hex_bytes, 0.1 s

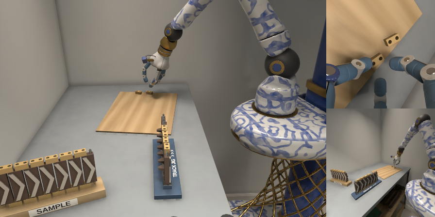R -59 457 1234, -39 91 15, -12 -21 97, 28, tips 0 -22 147, 19 11 146, -19 11 147. Base. Camera 1375, 0 43 90, 100 1 0

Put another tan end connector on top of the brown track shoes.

7F9804808800800800CDC800800800800800800800800800800800800
